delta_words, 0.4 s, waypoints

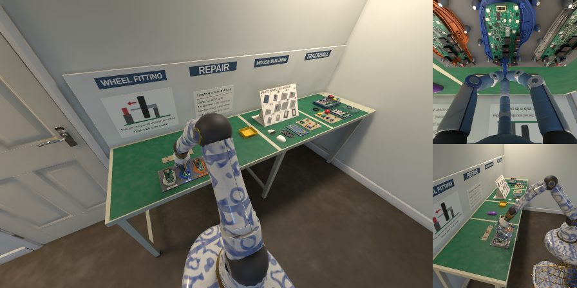R -212 655 596, -22 87 45, -97 -25 1, 3, tips 0 -10 146, 10 6 146, -6 3 144. Base. Camera 1563, 0 66 76, 100 0 0

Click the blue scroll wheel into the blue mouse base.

R right 1 down 5 tipaway 0 open 1t500501499i501498499m496501501
